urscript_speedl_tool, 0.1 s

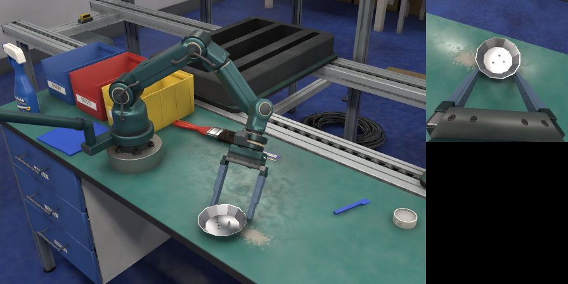R 19 698 863, -31 78 -54, -87 0 50, 80. Camera 718, -2 52 85, 100 3 0

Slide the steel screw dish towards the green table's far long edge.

speedl(in_tool([0.000, 0.009, -0.146, 0.00, 0.00, 0.00]), a=5)
rq_move(0)
